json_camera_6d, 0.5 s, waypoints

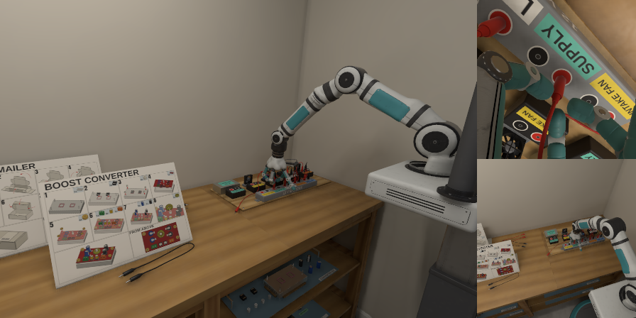R 189 123 1368, -6 92 39, -89 13 -44, 21, tips 0 -18 132, 113 -37 129, 11 15 132, -11 15 133, -113 -37 129. Base. Camera 570, 4 -96 -28
{"arm": {"position": [0.189, 0.123, 1.368], "rotation": [0.458, 0.369, -0.809, -0.887, 0.130, -0.443], "gripper": 0.021, "thumb": [0.000, -0.018, 0.132], "index": [0.113, -0.037, 0.129], "middle": [0.011, 0.015, 0.132], "ring": [-0.011, 0.015, 0.133], "little": [-0.113, -0.037, 0.129]}, "base": [0.000, 0.000, 0.000]}

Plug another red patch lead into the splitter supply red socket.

{"arm": {"position": [0.191, 0.125, 1.371], "rotation": [0.458, 0.369, -0.809, -0.887, 0.130, -0.443], "gripper": 0.008, "thumb": [0.000, -0.011, 0.132], "index": [0.113, -0.037, 0.130], "middle": [0.006, 0.009, 0.133], "ring": [-0.006, 0.009, 0.133], "little": [-0.112, -0.037, 0.130]}, "base": [0.000, 0.000, 0.000]}
